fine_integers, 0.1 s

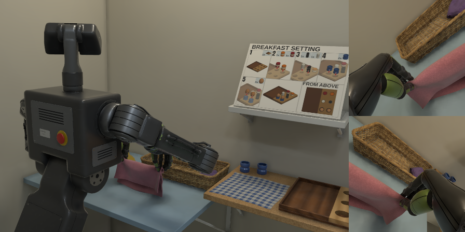R 459 -40 134, 14 0 -99, 99 -2 14, 0, tips 16 34 124, 21 49 125, 3 48 126, -12 47 121, -27 49 109. L 463 180 131, 13 0 -99, -99 3 -13, 0, tips 15 -35 125, 22 -51 126, 2 -49 126, -13 -47 121, -28 -49 109. Base. Camera -708 -872 707, 81 53 -23, 55 -83 2
45945,-4020,13368,21774,21299,1540,0,1555,3370,12440,2136,4869,12514,323,4793,12592,-1203,4681,12148,-2724,4855,10941,46337,18010,13055,-21157,21908,-1430,20,1537,-3459,12455,2178,-5098,12585,175,-4860,12610,-1269,-4717,12132,-2787,-4880,10919,0,0,0

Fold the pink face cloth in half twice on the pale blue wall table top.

45473,-3717,15669,21152,21160,2289,0,1925,6891,10768,1863,2892,11498,472,3775,12013,-1203,4674,12148,-2709,4939,10939,45387,18289,15397,-20980,21325,-2093,0,1952,-7126,10658,1860,-2847,11441,547,-3776,12005,-1269,-4676,12131,-2773,-4955,10917,2,1,2
